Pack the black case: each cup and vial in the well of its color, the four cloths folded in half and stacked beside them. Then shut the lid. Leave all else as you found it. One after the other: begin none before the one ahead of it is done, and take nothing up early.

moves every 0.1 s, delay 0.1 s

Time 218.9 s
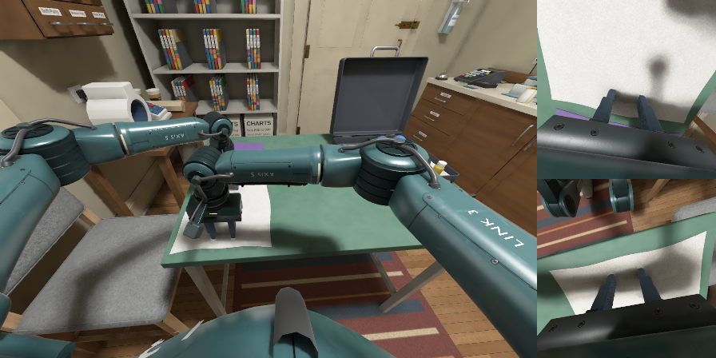C541 R469605317500600501400500493039e543543305 L465605362500600500400500493038e411540312 E506540

R500503500499500500495 L501503500500500500495
hold
hold
L501504500
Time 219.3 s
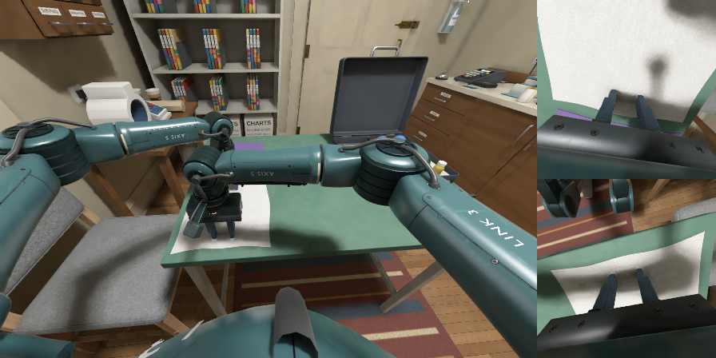C541 R469605317500600500400500493034e543543305 L465605361499600500400500493034e411540311 E506540

R500503500500500500494 L501504500500500499494
R500504500
hold
L500503500499500500500
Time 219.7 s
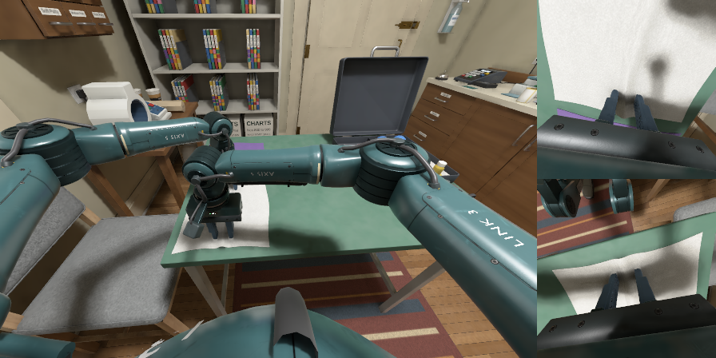C541 R469605317500600500400500493029e543543305 L465605362500600501400500493028e411540311 E506540

R500503500500500500494 L500504500499500500495
hold
hold
R500504500
R500504500499500500495 L501503500500500500494
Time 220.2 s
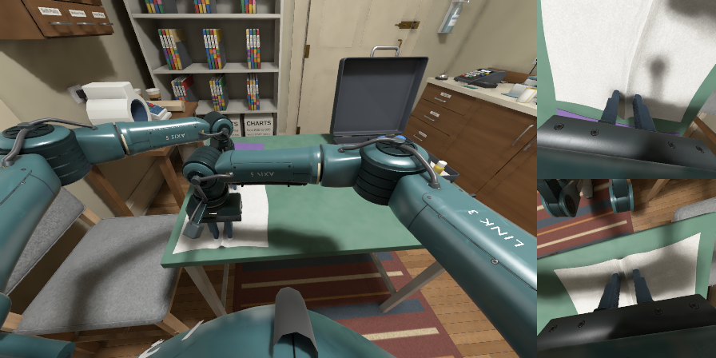C541 R469605317500600500400500493024e543543305 L465605362500600500400500493024e411540312 E506540

hold
R500503500 L500504500
hold
R500504500500500500494 L500504500500500499495
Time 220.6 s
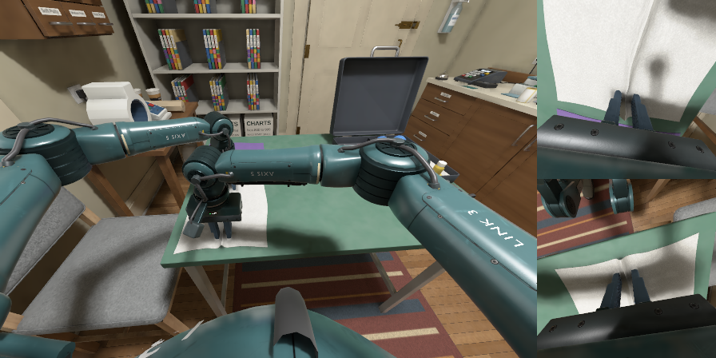C541 R469605317500600500400500493019e543543305 L465605362499600500400499493018e411540312 E506540

hold
hold
R500503500
R500503500500500500494 L500503500499500500494
hold
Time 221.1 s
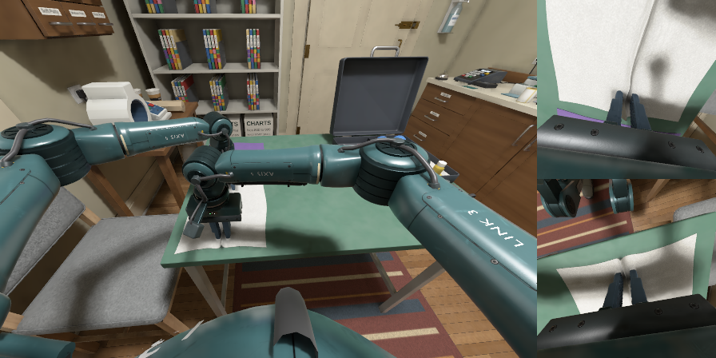C541 R469605317500600500400500493009e543543305 L465605362500600500400500493010e411540311 E506540

L501504500
R500504500
R500504500499500500495 L501504500500500500495
hold
